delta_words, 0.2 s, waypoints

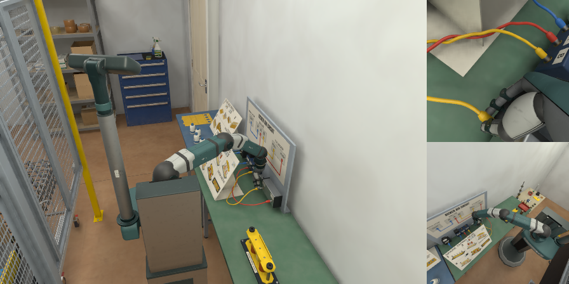R 273 1168 1396, 14 81 -57, -14 59 80, 7, tips 19 31 125, 25 54 126, 6 54 124. Base. Camera 1234, 0 52 86, 100 0 0

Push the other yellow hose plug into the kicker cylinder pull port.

R right 4 tipaway 0 close 7t500538482i496484493m499487493 B500500500
